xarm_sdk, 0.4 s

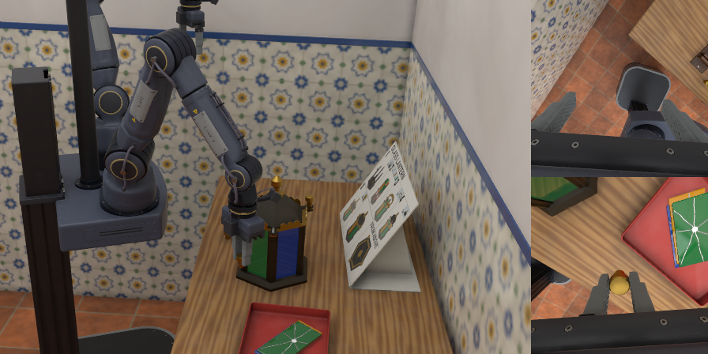R 281 -474 170, 0 0 -100, 34 -94 0, 25. L 341 349 472, 0 0 -100, 22 -98 0, 110. Camera -126 -1804 1040, 30 86 -43, 95 -31 4
right.set_servo_cartesian([281.0, -473.9, 170.4, -180.0, 0.0, 19.6])
right.set_gripper_position(191)
left.set_servo_cartesian([341.3, 348.6, 471.7, 180.0, 0.2, 12.5])
left.set_gripper_position(850)

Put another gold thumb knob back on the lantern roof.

right.set_servo_cartesian([324.3, -442.3, 214.6, -179.9, 0.1, 62.5])
right.set_gripper_position(158)
left.set_servo_cartesian([341.3, 348.5, 471.7, 179.9, 0.2, 12.5])
